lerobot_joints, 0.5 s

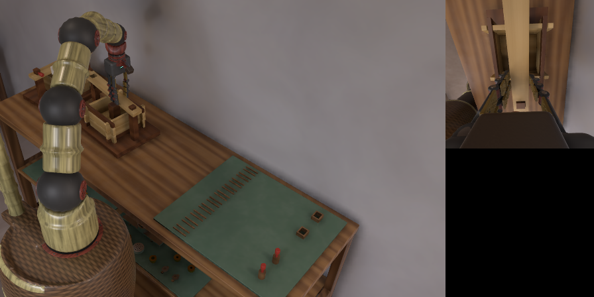R joints -36 30 24 68 1 56 -51, 593 417 1004, 0 3 -100, 100 -7 0, 43. Torso joints 249. Base. Camera -433 -887 2161, 60 45 -66, 63 -77 5
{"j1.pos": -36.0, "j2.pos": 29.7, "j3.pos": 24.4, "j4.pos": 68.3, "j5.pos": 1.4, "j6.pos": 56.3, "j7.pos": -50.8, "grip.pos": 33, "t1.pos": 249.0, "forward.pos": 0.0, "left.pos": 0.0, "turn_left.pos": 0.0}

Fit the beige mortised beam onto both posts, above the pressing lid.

{"j1.pos": -36.0, "j2.pos": 29.9, "j3.pos": 24.7, "j4.pos": 68.3, "j5.pos": 1.5, "j6.pos": 55.6, "j7.pos": -50.8, "grip.pos": 25, "t1.pos": 249.0, "forward.pos": 0.0, "left.pos": 0.1, "turn_left.pos": 0.0}
